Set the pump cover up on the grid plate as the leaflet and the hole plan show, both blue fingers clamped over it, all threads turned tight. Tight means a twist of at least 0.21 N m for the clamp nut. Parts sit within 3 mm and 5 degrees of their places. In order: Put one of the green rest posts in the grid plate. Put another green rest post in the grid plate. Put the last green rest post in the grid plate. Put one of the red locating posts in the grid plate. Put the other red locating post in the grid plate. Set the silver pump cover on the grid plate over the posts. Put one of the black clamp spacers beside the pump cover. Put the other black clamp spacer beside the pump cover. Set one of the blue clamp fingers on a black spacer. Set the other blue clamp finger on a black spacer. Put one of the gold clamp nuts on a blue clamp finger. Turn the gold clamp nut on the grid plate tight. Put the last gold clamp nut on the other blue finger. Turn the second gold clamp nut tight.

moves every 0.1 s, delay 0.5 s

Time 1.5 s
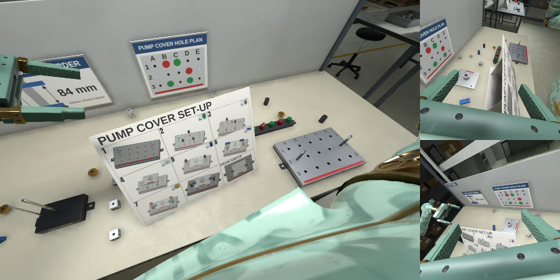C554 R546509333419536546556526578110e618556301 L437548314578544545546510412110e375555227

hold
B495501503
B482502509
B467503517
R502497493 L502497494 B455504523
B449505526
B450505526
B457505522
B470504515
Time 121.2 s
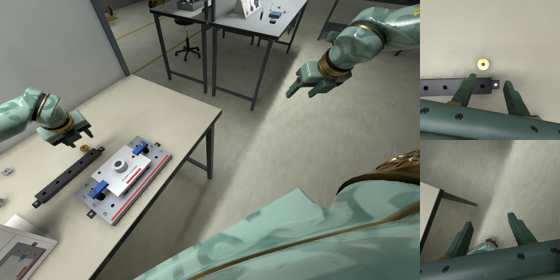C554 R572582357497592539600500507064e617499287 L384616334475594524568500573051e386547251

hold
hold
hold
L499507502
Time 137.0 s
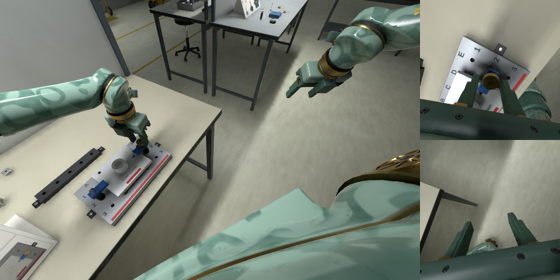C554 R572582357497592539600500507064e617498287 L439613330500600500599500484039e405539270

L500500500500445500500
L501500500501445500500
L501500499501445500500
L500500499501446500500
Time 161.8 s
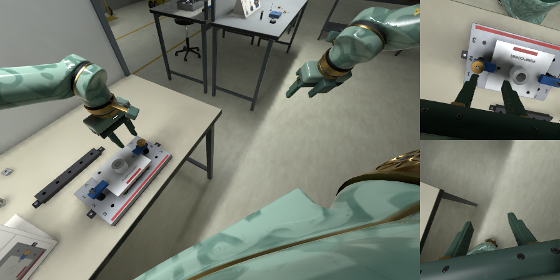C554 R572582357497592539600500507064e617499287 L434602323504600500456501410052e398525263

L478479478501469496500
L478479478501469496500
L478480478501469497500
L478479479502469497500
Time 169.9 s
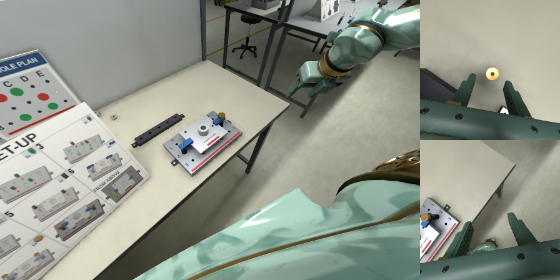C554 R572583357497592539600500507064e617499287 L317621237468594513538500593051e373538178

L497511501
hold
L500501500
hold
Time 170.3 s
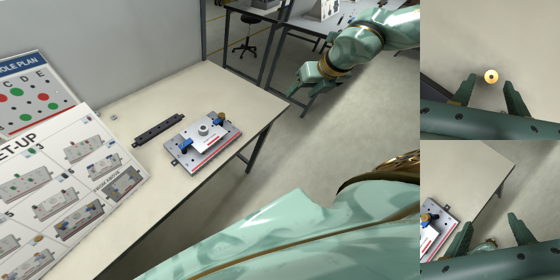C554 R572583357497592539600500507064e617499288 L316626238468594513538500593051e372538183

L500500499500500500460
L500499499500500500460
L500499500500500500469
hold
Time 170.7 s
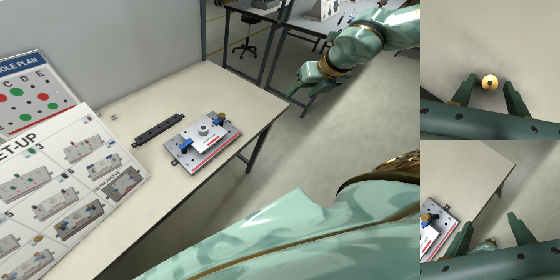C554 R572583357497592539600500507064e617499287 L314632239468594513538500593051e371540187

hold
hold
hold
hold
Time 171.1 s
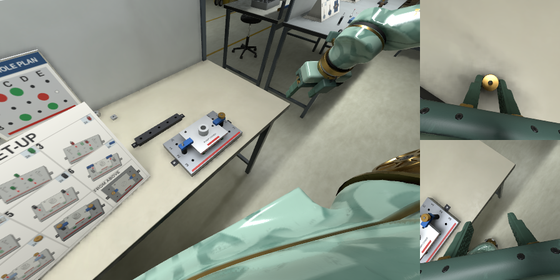C554 R572583357497592539600500507064e617499287 L314632239468594513538500593028e371540187

L501494500
L501487499
L501476499
L501466500
L501456500
L502449500
L503446500500499499500
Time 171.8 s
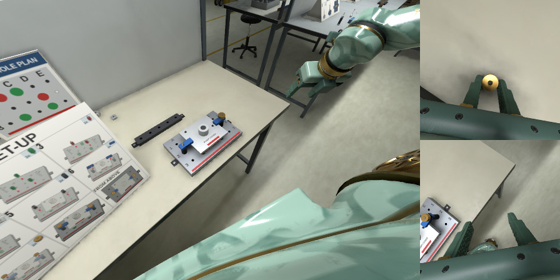C554 R572583357497592539600500507064e617499287 L314632239468594513538500593028e371540186

L505445500
L506445500500501500500
L508445500500502500500
L512446500500505499500
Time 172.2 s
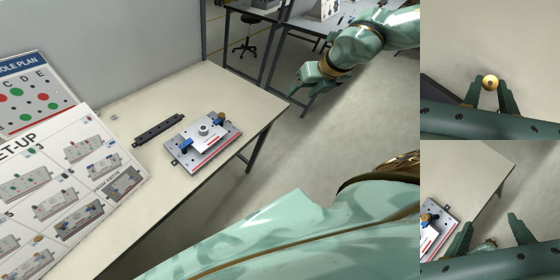C554 R572583357497592539600500507064e617499287 L315617239468594513538500593028e373538179

L515447501499508499500
L519448501499510500500
L523449503500510500500
L528454508500510499500
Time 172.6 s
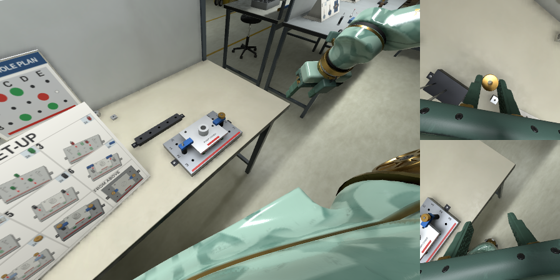C554 R572583357497592539600500507064e617499287 L316594239468594514538500593028e375538173

L534459515499511499500
L539466522499511499500
L542473526500510499500
L544480529500510500500
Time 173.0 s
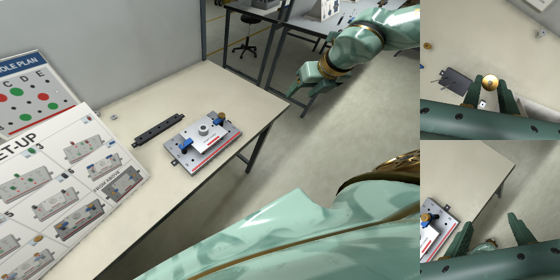C554 R572583357497592539600500507064e617499287 L323571239469594516547500588028e376536171

L545485532500510500500
L545489534500510499500
L545492535500511499500
L545495535500511499500e496485526
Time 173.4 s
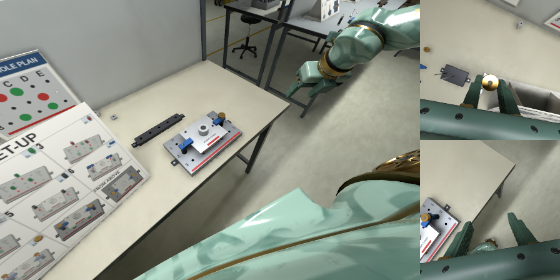C554 R572583357497592539600500507064e617499287 L336554245472594521560500580028e375534173

L545497535500510500500
L545498535500510500500
L545499536500510499500
L545499537501511499500
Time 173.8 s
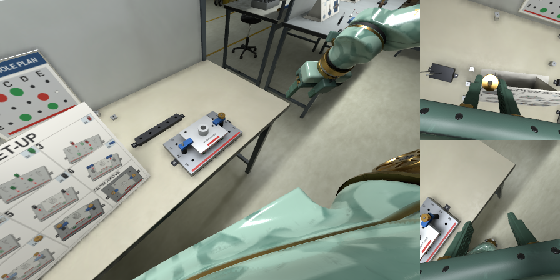C554 R572583357497592539600500507064e617499287 L355547258475594524571500571028e372529182

L545500536501511500500
L545500536501511500500
L545500535500510499500
L545501535500510499500
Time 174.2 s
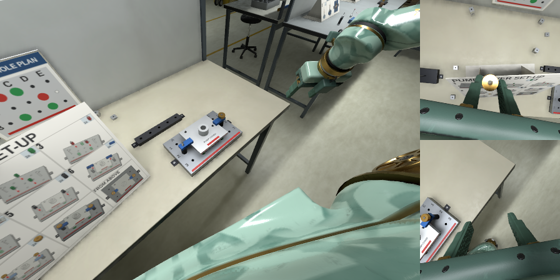C554 R572583357497592539600500507064e617498287 L371545271478594527579501561028e371523194

L546503535500510500500
L546504534501510500500e516492542
L547506532501511500500e518492539
L547510530501511499500
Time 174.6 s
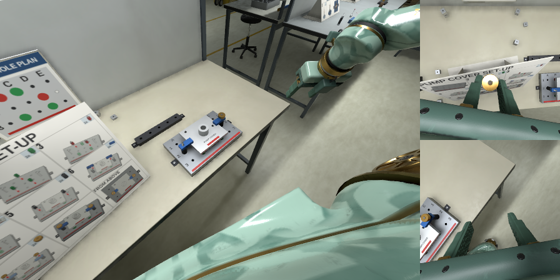C554 R572582357497592539600500507064e617498287 L392545289483594530589501547028e371519211

L547513529500510499500
L548517527500510500500
L548521524501510500500
L547525520501511499500
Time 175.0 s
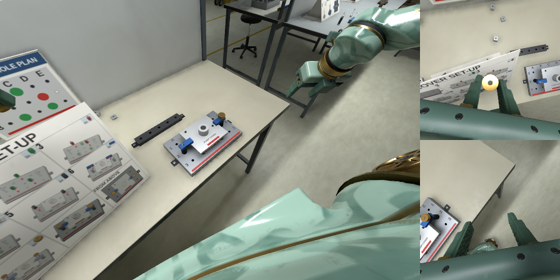C554 R572583357497592539600500507064e617498287 L411546303488594532594501534028e377515230

L545530516500511499500
L543535511500510500500
L541539506501510500500
L538542501501511499500
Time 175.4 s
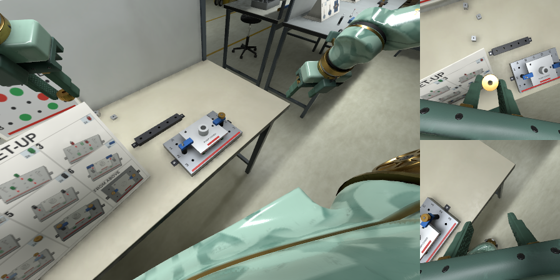C554 R572582357497592539600500507064e617498287 L430552316493594533598500519028e386515247

L536544499500511499500
L535545498500510500500
L533546499500510500500
L528545500500508500500
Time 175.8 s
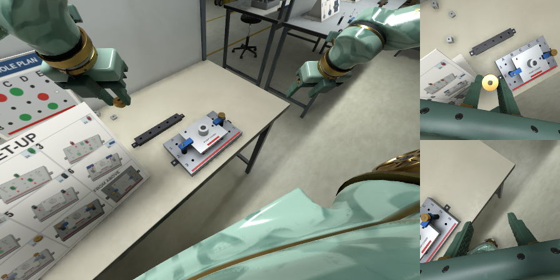C554 R572582357497592539600500507064e617498287 L449564323498594534600500504028e395521260

L522544501500505499500
L515538502
L509532503
L505522502501501500500
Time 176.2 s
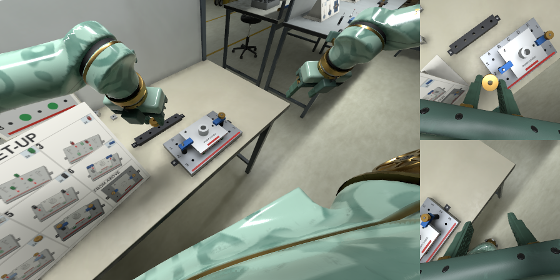C554 R572582357497592539600500507064e617498287 L464582324503594534599500489028e402532267

L502514501
L501507500
hold
hold
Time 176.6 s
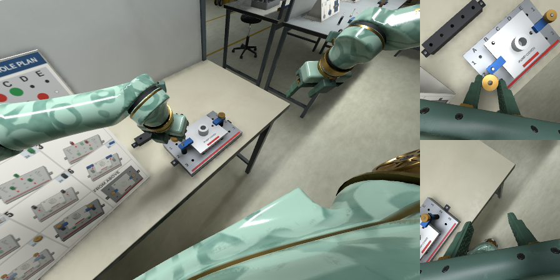C554 R572583357497592539600500507064e617498287 L473598324506594533598500482028e408543271

hold
L500499501
L501499503
L501499505
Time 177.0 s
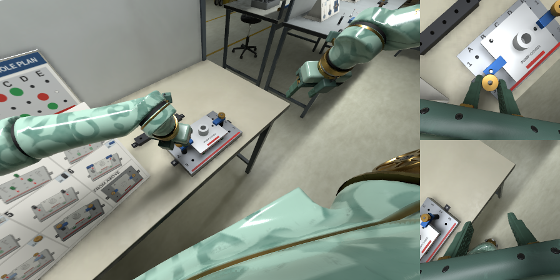C554 R572583357497592539600500507064e617498287 L475607326507594534598500481028e409548271

L501500506
L501500505
L501500505501500499500
L501500505
L500501505
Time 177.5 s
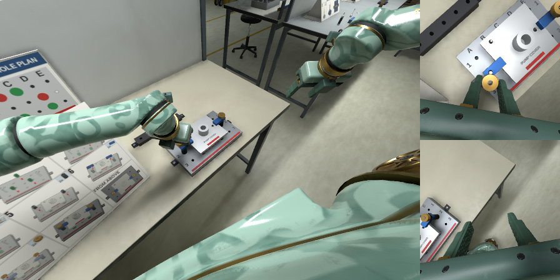C554 R572583357497592539600500507064e617499287 L475607327507594534598500481028e410548271

L500502503
L500504501
L501505499
L501505499
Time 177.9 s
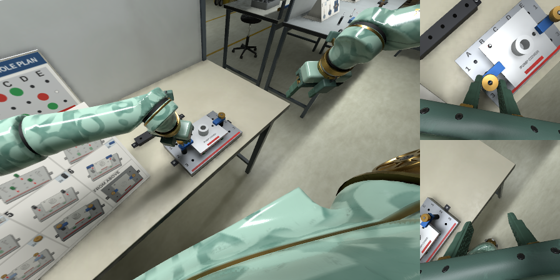C554 R572583357497592539600500507064e617499287 L476608329508594534598499481028e411548272

L500505499
L500505500
L500505500
L500504499
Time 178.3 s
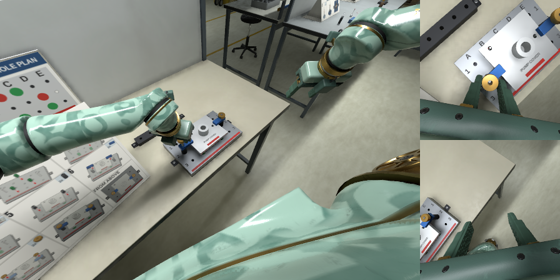C554 R572583357497592539600500507064e617499287 L476609330508594534598499481028e412549272

L500503499
hold
hold
hold
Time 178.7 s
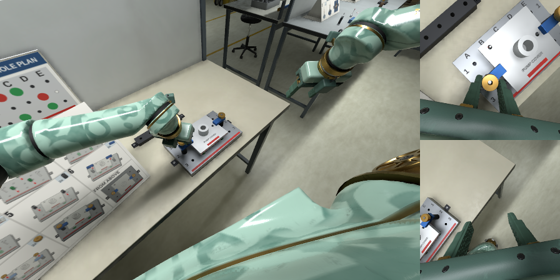C554 R572583357497592539600500507064e617499287 L476612330508594534598499481028e412551272

L500499500500500500511
hold
hold
hold
L500500499496500501500
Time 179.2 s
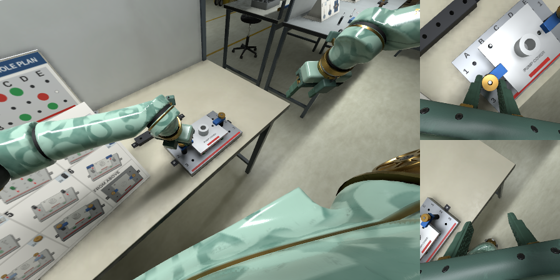C554 R572583357497592539600500507064e617499287 L476613330507594534598499481028e412551272

L500500499490500502500
L500500499486500503500
L500499499485499504500
L499499499485499504500
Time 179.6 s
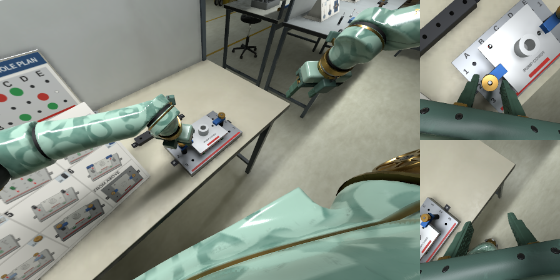C554 R572583357497592539600500507064e617498287 L476613330507594534598499481039e412551272

L499499499485500504500
L500499499488489502500
L500499499495470500500
L500500499500456500500
